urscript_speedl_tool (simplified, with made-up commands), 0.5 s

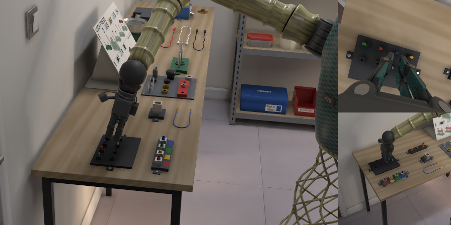R -142 902 1677, -26 97 3, 11 0 99, 17. Base. Camera 962, 2 44 90, 100 -5 0

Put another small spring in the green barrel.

speedl(in_tool([-0.006, -0.001, 0.031, 0.00, 0.00, 0.00]), a=5)
rq_move(216)
set_base([0.000, 0.000, 0.000])
